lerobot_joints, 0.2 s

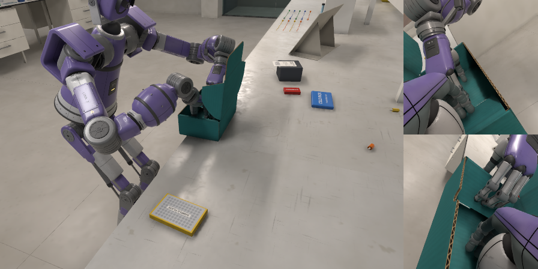R joints 77 38 -52 115 66 -73 -12, 470 -39 919, 11 -2 -99, 31 95 1, 40, tips 15 20 125, 21 75 126, 4 74 125, -13 75 122. L joints 81 42 -44 105 92 -85 -38, 465 100 959, 0 0 -100, 0 100 0, 55, tips 15 -12 124, 21 -82 126, 4 -83 125, -12 -82 121. Torso joints 413. Base. Camera 807 -912 1479, -31 78 -55, 94 35 -2
{"right_j1.pos": 77.5, "right_j2.pos": 38.1, "right_j3.pos": -52.2, "right_j4.pos": 115.2, "right_j5.pos": 66.2, "right_j6.pos": -72.6, "right_j7.pos": -12.1, "right_grip.pos": 41, "right_thumb_x.pos": 14.8, "right_thumb_y.pos": 19.5, "right_thumb_z.pos": 124.9, "right_index_x.pos": 21.2, "right_index_y.pos": 74.5, "right_index_z.pos": 125.8, "right_middle_x.pos": 4.0, "right_middle_y.pos": 74.2, "right_middle_z.pos": 125.4, "right_ring_x.pos": -12.6, "right_ring_y.pos": 75.0, "right_ring_z.pos": 121.9, "left_j1.pos": 81.4, "left_j2.pos": 41.6, "left_j3.pos": -44.3, "left_j4.pos": 104.8, "left_j5.pos": 91.7, "left_j6.pos": -85.1, "left_j7.pos": -38.4, "left_grip.pos": 58, "left_thumb_x.pos": 14.6, "left_thumb_y.pos": -11.9, "left_thumb_z.pos": 124.1, "left_index_x.pos": 20.9, "left_index_y.pos": -82.0, "left_index_z.pos": 125.6, "left_middle_x.pos": 3.7, "left_middle_y.pos": -82.6, "left_middle_z.pos": 125.4, "left_ring_x.pos": -12.5, "left_ring_y.pos": -82.3, "left_ring_z.pos": 121.2, "t1.pos": 412.6, "forward.pos": 0.0, "left.pos": 0.0, "turn_left.pos": 0.0}

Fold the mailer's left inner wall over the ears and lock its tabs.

{"right_j1.pos": 76.4, "right_j2.pos": 38.2, "right_j3.pos": -52.8, "right_j4.pos": 114.4, "right_j5.pos": 65.7, "right_j6.pos": -71.6, "right_j7.pos": -13.1, "right_grip.pos": 44, "right_thumb_x.pos": 16.8, "right_thumb_y.pos": 18.5, "right_thumb_z.pos": 124.8, "right_index_x.pos": 21.3, "right_index_y.pos": 77.9, "right_index_z.pos": 126.2, "right_middle_x.pos": 4.1, "right_middle_y.pos": 74.2, "right_middle_z.pos": 125.4, "right_ring_x.pos": -12.6, "right_ring_y.pos": 75.0, "right_ring_z.pos": 121.8, "left_j1.pos": 81.2, "left_j2.pos": 42.1, "left_j3.pos": -44.1, "left_j4.pos": 105.0, "left_j5.pos": 92.0, "left_j6.pos": -85.2, "left_j7.pos": -38.6, "left_grip.pos": 46, "left_thumb_x.pos": 14.6, "left_thumb_y.pos": -23.9, "left_thumb_z.pos": 124.1, "left_index_x.pos": 20.9, "left_index_y.pos": -83.0, "left_index_z.pos": 125.6, "left_middle_x.pos": 4.7, "left_middle_y.pos": -82.8, "left_middle_z.pos": 125.4, "left_ring_x.pos": -12.5, "left_ring_y.pos": -70.3, "left_ring_z.pos": 121.2, "t1.pos": 412.0, "forward.pos": 0.2, "left.pos": -0.1, "turn_left.pos": 0.0}
